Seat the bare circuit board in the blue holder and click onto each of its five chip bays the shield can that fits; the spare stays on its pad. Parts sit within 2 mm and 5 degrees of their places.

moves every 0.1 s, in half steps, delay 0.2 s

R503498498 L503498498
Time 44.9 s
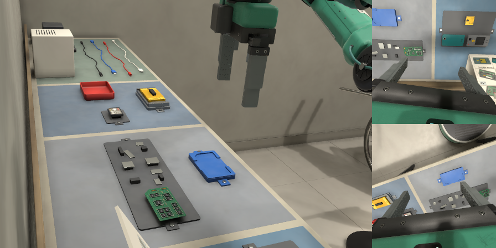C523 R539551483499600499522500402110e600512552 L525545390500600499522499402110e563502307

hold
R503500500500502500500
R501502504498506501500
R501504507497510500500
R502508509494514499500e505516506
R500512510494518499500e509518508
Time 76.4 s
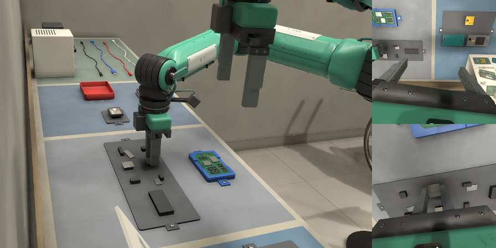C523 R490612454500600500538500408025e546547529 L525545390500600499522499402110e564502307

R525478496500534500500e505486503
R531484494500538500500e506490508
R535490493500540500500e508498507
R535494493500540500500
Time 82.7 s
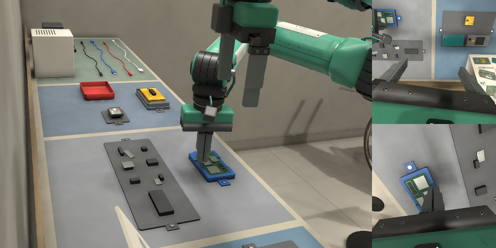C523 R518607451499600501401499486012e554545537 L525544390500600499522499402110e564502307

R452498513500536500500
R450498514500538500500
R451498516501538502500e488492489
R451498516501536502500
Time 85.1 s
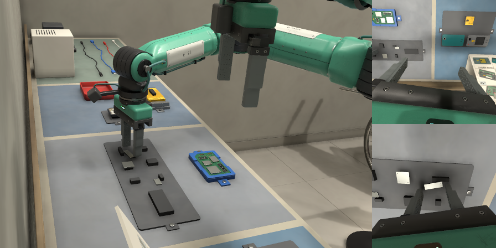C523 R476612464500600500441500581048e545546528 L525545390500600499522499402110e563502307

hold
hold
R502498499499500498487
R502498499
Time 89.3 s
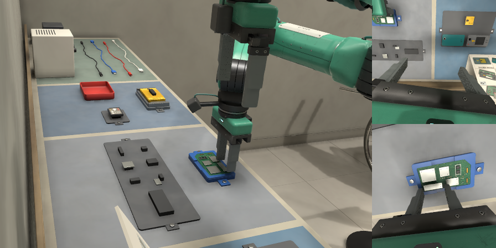C523 R533610453499600501462499593044e560547541 L525545390500600499522499402110e563502307

R503498498500500500460
R503498498500500500460
R502498499500500500470
hold
hold
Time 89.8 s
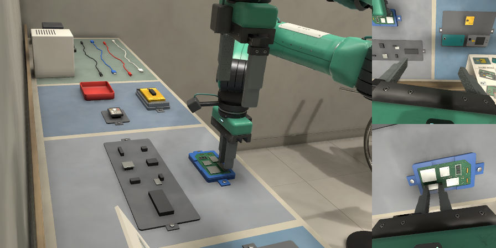C523 R533610452500600501462499593008e559547541 L525545390500600499522499402110e563502307

hold
R500498497
R495498494
R492500493
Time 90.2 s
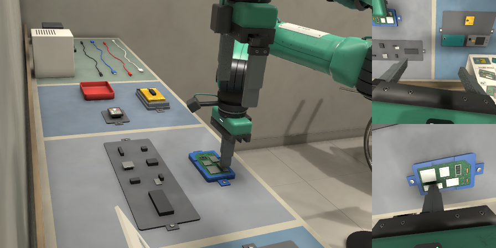C523 R533610452500600501462499593000e560547541 L525545390500600499522499402110e563502307

R496506495e492496493
R502510499
R503514500
R503518500
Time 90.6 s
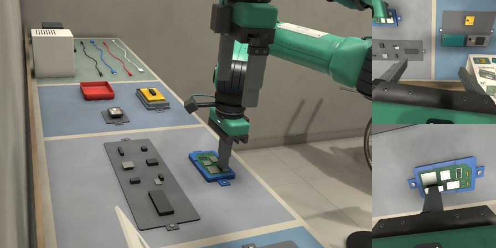C523 R532611452500600501462499593000e558546540 L525545390501600499522499402110e563502307

R503524500
R503524500
hold
hold
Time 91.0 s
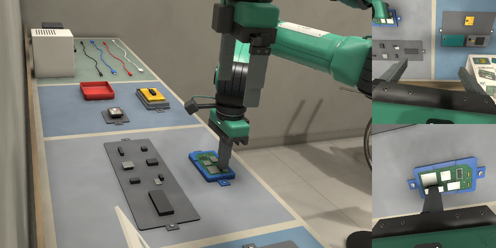C523 R532611452499600501462499593000e558546540 L525544390500600499522499402110e563502307

R503506500
R499490498
R478478489
R456472476
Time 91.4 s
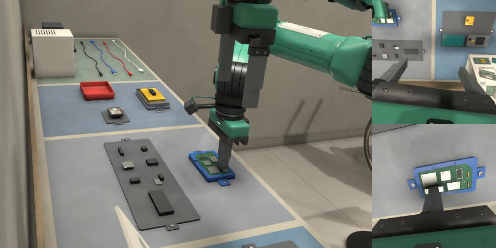C523 R532611452500600501462499593000e558546540 L525545390501600499522499402110e563502307

R432480462
R414490456498500501530e445490449
R408498455e444490442
R407500457e446494441
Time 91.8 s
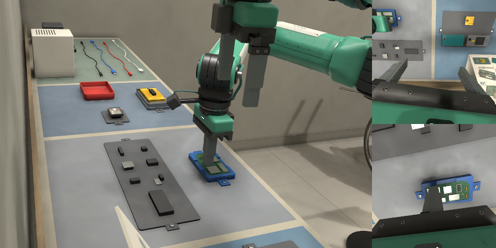C523 R520607446500600501462499593000e552545535 L525544390500600499522499402110e563502307

R412502457498500501500e449500439
R421502461
R445512472
R466514483
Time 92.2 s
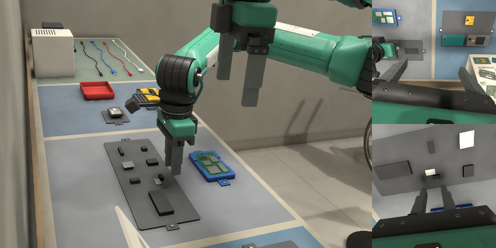C523 R500608437500600500462500593030e541543523 L525545390500600499522499402110e563501307

R487510493
hold
hold
hold
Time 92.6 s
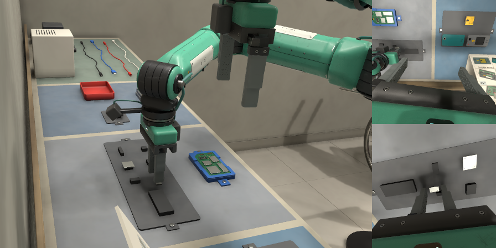C523 R494610434500600500462500593030e536545517 L525545390500600499522499402110e563502307

R504502499500498500500
R504508499
R504516499
R504518499
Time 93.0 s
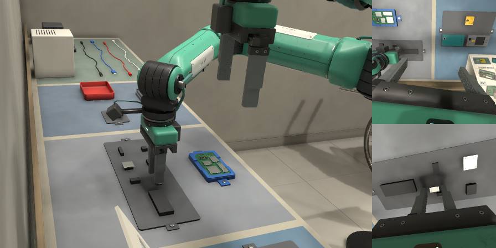C523 R494611434500600500462500592030e536545517 L525545390500600499522499402110e563502307

R504512499
hold
hold
R502498499500500500488
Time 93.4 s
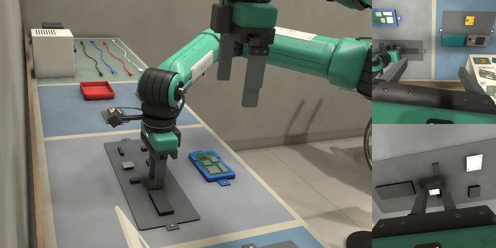C523 R494614434500600500462500592030e536546517 L525545390500600499522499402110e563502307

hold
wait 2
R502496499
R502486499
R503474500500498500500
